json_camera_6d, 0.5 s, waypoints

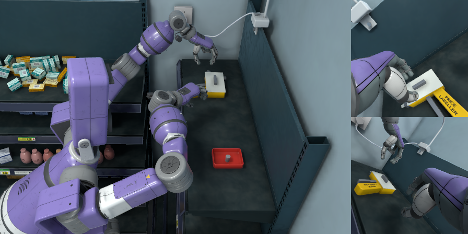R 80 -68 1366, 40 36 84, 63 -78 3, 35, tips 15 22 125, 21 72 126, 4 72 126, -13 72 122. L 130 -243 1500, 9 73 67, -100 5 8, 40, tips 15 -20 124, 23 -74 126, 6 -74 126, -10 -40 66. Base. Camera 999, 2 -73 -68
{"right": {"position": [0.080, -0.068, 1.366], "rotation": [-0.667, -0.519, 0.535, 0.629, -0.777, 0.031], "gripper": 0.035, "thumb": [0.015, 0.022, 0.125], "index": [0.021, 0.072, 0.126], "middle": [0.004, 0.072, 0.126], "ring": [-0.013, 0.072, 0.122]}, "left": {"position": [0.130, -0.243, 1.500], "rotation": [-0.025, 0.677, -0.735, -0.995, 0.052, 0.082], "gripper": 0.040, "thumb": [0.015, -0.020, 0.124], "index": [0.023, -0.074, 0.126], "middle": [0.006, -0.074, 0.126], "ring": [-0.010, -0.040, 0.066]}, "base": [0.000, 0.000, 0.000]}

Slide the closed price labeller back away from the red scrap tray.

{"done": true}
